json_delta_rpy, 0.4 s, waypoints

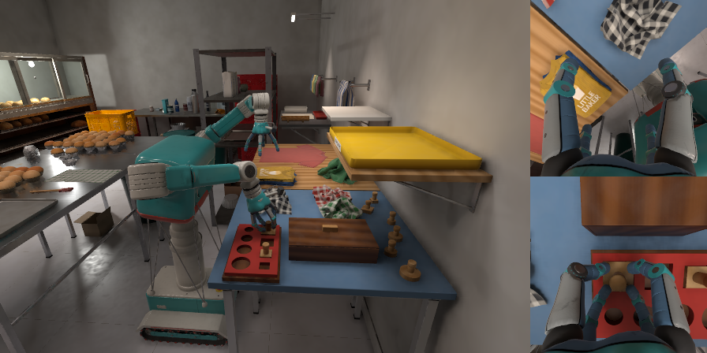R 477 -357 56, 37 1 -93, -65 -71 -27, 36, tips 0 -25 123, 25 0 123, 0 25 123, -24 0 123. L 419 17 220, 0 0 -100, 0 -100 0, 126, tips 0 73 123, 73 0 123, 0 -73 123, -73 0 123. Base. Camera 547 -1167 567, -9 92 -38, 100 9 -2

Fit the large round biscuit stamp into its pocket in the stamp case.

{"right": {"position": {"x": -6.7, "y": 15.1, "z": 57.4}, "rotation": {"roll": 4.2, "pitch": 4.3, "yaw": -10.0}, "grip": 0.78, "thumb": {"thumb_x": 0.0, "thumb_y": -31.9, "thumb_z": 0.2}, "index": {"index_x": 31.9, "index_y": 0.0, "index_z": 0.2}, "middle": {"middle_x": 0.0, "middle_y": 31.9, "middle_z": 0.2}, "ring": {"ring_x": -32.3, "ring_y": 0.0, "ring_z": 0.3}}, "left": {"position": {"x": -0.2, "y": 0.0, "z": 0.1}, "rotation": {"roll": 0.0, "pitch": -0.1, "yaw": 0.0}}}
